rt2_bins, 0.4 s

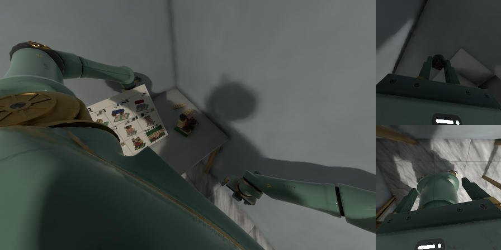R 322 -70 709, 0 0 -100, 0 -100 0, 110. L 330 623 835, 0 1 -100, 15 -99 -1, 30. Base. Head 40 54. Camera 112 47 1390, 44 37 -81, 64 -77 0

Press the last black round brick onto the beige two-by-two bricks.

0 128 128 128 128 128 128 0 152 119 184 128 128 128 207 128 128 128 128 128
